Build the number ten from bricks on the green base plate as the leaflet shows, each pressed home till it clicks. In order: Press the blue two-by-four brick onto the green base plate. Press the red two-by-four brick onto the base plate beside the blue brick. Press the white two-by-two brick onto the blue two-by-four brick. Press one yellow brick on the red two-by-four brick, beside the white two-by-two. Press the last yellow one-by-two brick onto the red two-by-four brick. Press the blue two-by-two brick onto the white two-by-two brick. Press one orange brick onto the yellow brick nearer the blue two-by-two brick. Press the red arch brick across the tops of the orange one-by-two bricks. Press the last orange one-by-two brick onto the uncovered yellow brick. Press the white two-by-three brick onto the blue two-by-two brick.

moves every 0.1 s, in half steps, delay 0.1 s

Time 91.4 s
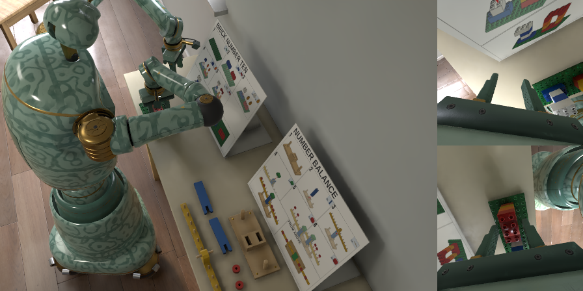C554 R440821524500600500407500462048e486754470 L452821578500600500466500406047e399741620

R496402491500500500522
R492400485
R492402484
R492414484
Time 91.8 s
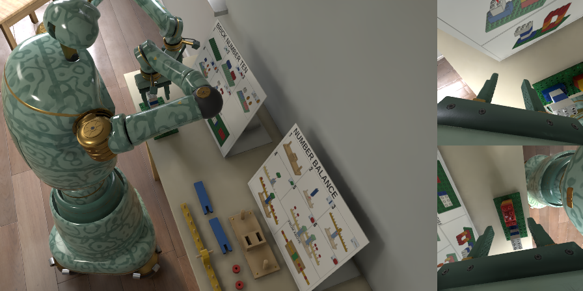C554 R439800522500600500407500463070e485741467 L452821578500600500466500406047e399741620

R492430485
R496460491
hold
hold
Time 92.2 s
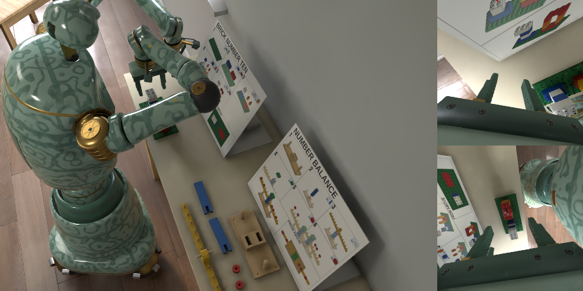C554 R438786520500600500407500462070e484732464 L452820578500600500466500406047e399741620

hold
hold
hold
hold
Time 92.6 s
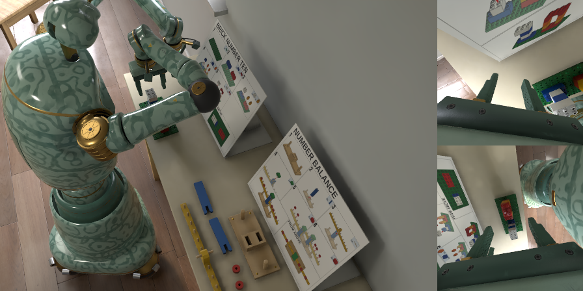C554 R438786519500600500407500462070e484732464 L452821578500600500466500406047e399741620

hold
hold
hold
hold
